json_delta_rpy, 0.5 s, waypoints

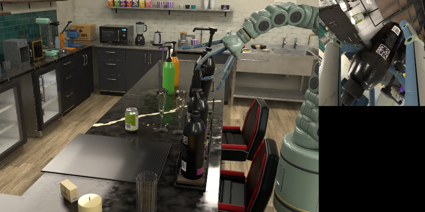R 520 109 1472, 73 7 -68, -10 100 0, 72, tips 0 -47 191, 108 -35 187, 27 37 191, -20 27 190, -113 -37 186. Camera 433 1421 1777, 18 -93 -33, -98 -20 2

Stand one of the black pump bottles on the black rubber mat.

{"arm": {"position": {"x": 18.9, "y": 8.9, "z": 10.2}, "rotation": {"roll": 0.9, "pitch": 5.4, "yaw": 1.9}, "grip": 0.31, "thumb": {"thumb_x": 0.0, "thumb_y": 37.5, "thumb_z": -10.6}, "index": {"index_x": -5.5, "index_y": 1.5, "index_z": 2.3}, "middle": {"middle_x": -19.0, "middle_y": -33.0, "middle_z": -10.0}, "ring": {"ring_x": 15.0, "ring_y": -16.0, "ring_z": -6.0}, "little": {"little_x": -5.8, "little_y": -1.6, "little_z": -4.1}}}
